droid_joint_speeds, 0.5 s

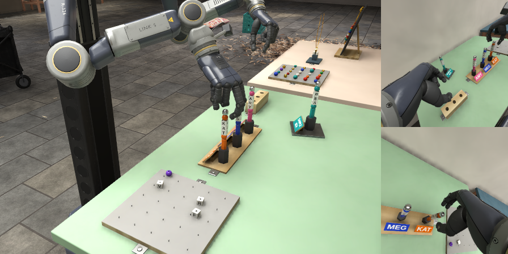R joints 30 36 -71 94 2 -87 61, 521 -114 149, 0 0 -100, 95 -31 0, 46, tips 15 16 124, 24 78 125, 7 78 125, -10 40 66, -21 39 60. L joints 68 24 -35 95 62 -92 -31, 451 302 205, 1 -41 -91, -93 33 -15, 18, tips 15 -23 124, 15 -71 126, 6 -43 74, -10 -40 66, -21 -39 59. Torso joints 705. Base. Camera 824 -792 487, -45 76 -47, 86 51 0

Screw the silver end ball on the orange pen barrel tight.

[0.29, 0.08, -0.03, 0.28, 0.34, 0.05, -0.54, 0.51, 0.000, 0.000, 0.000, 0.000, 0.000, 0.000, 0.000, 0.000, 0.000, 0.000, 0.000, 0.000, 0.000, 0.000, 0.000, 0.00, 0.00, 0.00, 0.01, 0.00, 0.00, 0.00, 0.81, 0.000, 0.000, 0.000, 0.000, 0.000, 0.000, 0.000, 0.000, 0.000, 0.000, 0.000, 0.000, 0.000, 0.000, 0.000, 0.000, 0.000, 0.000, 0.000]
